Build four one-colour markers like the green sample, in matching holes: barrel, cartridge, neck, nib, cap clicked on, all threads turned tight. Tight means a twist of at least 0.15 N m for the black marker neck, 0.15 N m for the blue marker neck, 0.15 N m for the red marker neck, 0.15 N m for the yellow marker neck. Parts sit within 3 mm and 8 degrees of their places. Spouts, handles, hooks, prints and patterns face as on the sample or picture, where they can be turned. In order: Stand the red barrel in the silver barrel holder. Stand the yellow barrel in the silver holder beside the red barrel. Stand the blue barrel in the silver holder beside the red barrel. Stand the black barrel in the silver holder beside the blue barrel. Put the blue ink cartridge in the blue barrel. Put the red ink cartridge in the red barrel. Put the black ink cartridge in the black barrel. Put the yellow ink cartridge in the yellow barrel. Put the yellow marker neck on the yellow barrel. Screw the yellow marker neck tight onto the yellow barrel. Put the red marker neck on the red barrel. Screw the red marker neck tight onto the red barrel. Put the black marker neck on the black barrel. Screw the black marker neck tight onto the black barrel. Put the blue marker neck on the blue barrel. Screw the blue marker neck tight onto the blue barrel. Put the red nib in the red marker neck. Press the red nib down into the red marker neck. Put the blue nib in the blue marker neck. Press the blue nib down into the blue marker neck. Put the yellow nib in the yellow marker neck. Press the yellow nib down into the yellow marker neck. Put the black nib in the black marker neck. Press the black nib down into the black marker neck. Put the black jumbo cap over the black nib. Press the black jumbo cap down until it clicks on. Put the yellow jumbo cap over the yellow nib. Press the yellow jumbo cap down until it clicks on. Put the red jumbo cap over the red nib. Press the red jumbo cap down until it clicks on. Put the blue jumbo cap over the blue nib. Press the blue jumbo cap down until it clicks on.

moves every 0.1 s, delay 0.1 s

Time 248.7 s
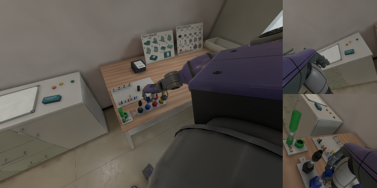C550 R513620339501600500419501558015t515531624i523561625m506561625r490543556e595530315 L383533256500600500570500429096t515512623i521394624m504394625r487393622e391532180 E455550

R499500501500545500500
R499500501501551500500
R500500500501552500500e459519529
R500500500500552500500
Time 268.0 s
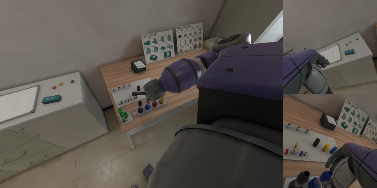C550 R513616339500600500510500599034t514521624i525571625m507570626r490542559e578539328 L383533256500600500570500429096t515512623i521394624m504394625r487393622e391532180 E455550

R500479500i499500500r500499505
R500483500r500499504
R500491500r500499502
hold
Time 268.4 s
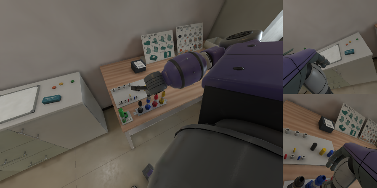C550 R513608339500600500511500599034t514522624i524571625m507571626r490541565e581536327 L383533256500600500570500429096t515512623i521394624m504394625r487393622e391532180 E455550

R500500500r500500501
hold
Rm499500500
Rt501497501i500505502m499496497
Rt500486502i497516503m498483486
Rt500474501i496527501m499476470
Rt500471498i495527497m500478456
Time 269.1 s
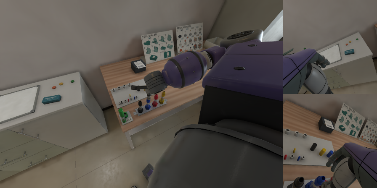C550 R513608339500600500511500599038t515518625i523578627m506565621r490540566e581536327 L383533256500600500570500429096t515512623i521394624m504394625r487393622e391532180 E455550

Rt501479497i494518496m501489467
hold
Rm501499494
Rm500500496
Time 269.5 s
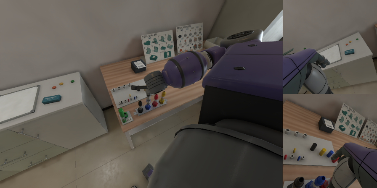C550 R513608339500600500511500599070t515489624i516604624m506543578r490540566e581536327 L383533256500600500570500429096t515512623i521394624m504394625r487393622e391532180 E455550

Rt500499500
hold
hold
R495495502500497500500t500502501i500495502
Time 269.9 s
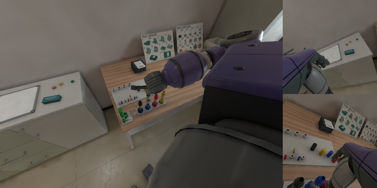C550 R513608339500600500511500599072t515488623i515605624m506543575r490540566e581536327 L383533256500600500570500429096t515512623i521394624m504394625r487393622e391532180 E455550

R488491505500493500500t500508502i500488502
R476496509500490500500t500513501i500484501
R464504513500487500500t500511500i500488500
R458511516500486500500t500510500i500490500e470506516
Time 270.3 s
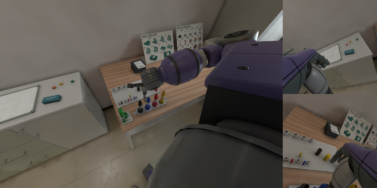C550 R507606342500600500501500600058t516495625i515593626m506543575r490540566e578536328 L383533256500600500570500429096t515512623i521394624m504394625r487393622e391532180 E455550

R455516517500485500500t499511500i499489500e466506516
R456521517500485500500t499513500i499488500
R460524515500486500500t500511500i500489500
R469529511500486501500t500510500i500488500
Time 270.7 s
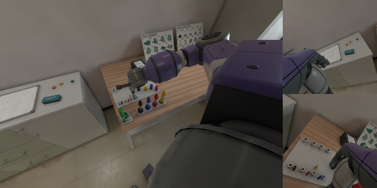C550 R486614350501600500477500597034t515512625i515578626m506543574r490540566e565539335 L384533256500600500570500429096t515512623i521394624m504394625r487393622e391532180 E455550

R479532508500486501500t500509500i500488500
R491528504500488501500t500509500i500494500
R499521501500492501500t500510500i500495500
R501512499501496500500t501502499i501494499
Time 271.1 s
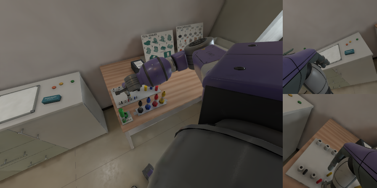C550 R478626353500600499458501591018t515522625i515567626m506543574r490540566e557545337 L384533256500600500570500429096t515512623i521394624m504394625r487393622e391532180 E455550

Rt501511497i502484496m500500498r500500498
R500501500t500503500i500499500m500501500r500499500
Rt500509498i500494498m500500499r500500499
R501501500t499497502i498508502m500500501r500500501
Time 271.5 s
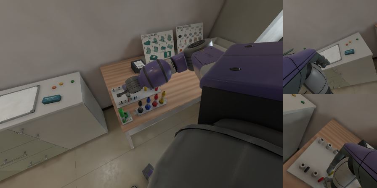C550 R478628353500600500457500590006t516530623i516559624m506544574r490540565e557546336 L384533256500600500570500429096t515512623i521394624m504394625r487393622e391532180 E455550

R501506500499499500500t499499501i499505501
R500512500t500497501
R500514500
R500514500e495504500
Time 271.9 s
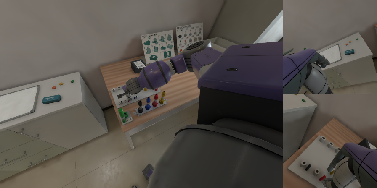C550 R478631352500600499456501590009t515529624i515563625m506543574r490540566e556547336 L384533256500600500570500429096t515512623i521394624m504394625r487393622e391532180 E455550

R500511500e495502500
R500508500
hold
hold
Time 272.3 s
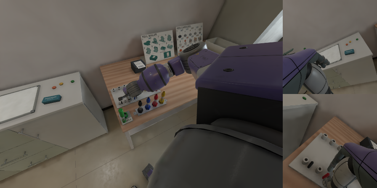C550 R478636353500600499456501590009t515529624i515563625m506543574r490540566e554549336 L383533256500600500570500429096t515512623i521394624m504394625r487393622e391532180 E455550

R500500500
L500500500
Rt500502500i500497500
Rt500505500i501495500
hold
Rt500504500i501495500
Rt500504500i500495500
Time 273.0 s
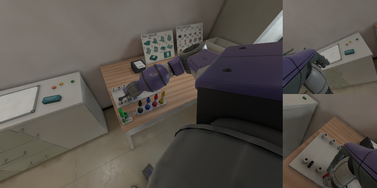C550 R478636353500600499456501590003t515533624i516559625m506543574r490540566e554549336 L383533256500600500570500429096t515512623i521394624m504394625r487393622e391532180 E455550

Ri500495500
Rt499504500i500495500
Rt500502499i501497499
Rt501507498i502492497m500500498r500500498
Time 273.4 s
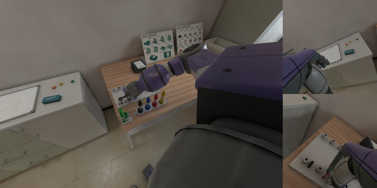C550 R478636353500600499456501590000t515536625i516556626m506543574r490540566e554549336 L383533256500600500570500429096t515512623i521394624m504394625r487393622e391532180 E455550

Rt501512496i502488495m500500497r500500497
R500499500t502513496i502488495m500500497
R500491500500499501500t502513495i502488495m500500497r500500497
R502482500501498501500m500500497r500500497
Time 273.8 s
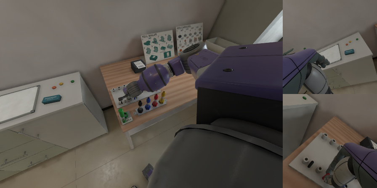C550 R478636353500600499456501590000t515536624i517554625m506543572r490540563e554549336 L383533256500600500570500429096t515512623i521394624m504394625r487393622e391532180 E455550

R511473498501496500500t502513496m500500497
R521467497501494500500t502512496i501487495m500500497r500500497
R533468496501494501500
R541471494501494501500m500500497r500501497
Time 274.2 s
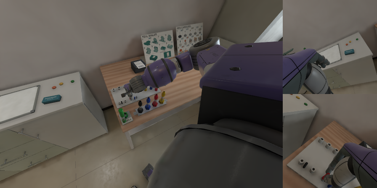C550 R483625352499600501451499587000t515537624i517554625m506544568r490540560e564543335 L383533256500600500570500429096t515512623i521394624m504394625r487393622e391532180 E455550

R543474494501494500500
R546475494500494500500m500500497r500501498
R547477493500494501500
R547478493501495501500
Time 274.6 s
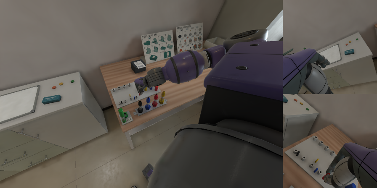C550 R502613349498600502443497582000t515537624i516554625m506544565r490541557e586534323 L383533256500600500570500429096t515512623i521394624m504394625r487393622e391532180 E455550

R544482494501495501500m500501498r500501499e539485454
R541487495500494500500
R530497496500495500500
R517505497500497500500
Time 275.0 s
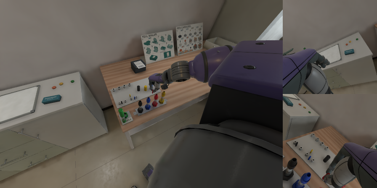C550 R521604346497600504436495577000t515537624i516554625m506545563r490542556e603526303 L383533256500600500570500429096t515512623i521394624m504394625r487393622e391532180 E455550

R508506499
hold
hold
hold
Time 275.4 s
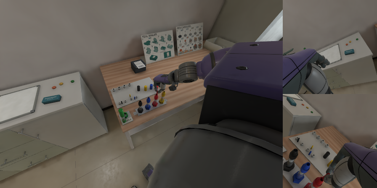C550 R526606345497600504434495575000t515537624i516554625m506545563r490542556e605524300 L383533256500600500570500429096t515512623i521394624m504394625r487393622e391532180 E455550

R500501501
R499504501
R499505501
R500505501
R500505500
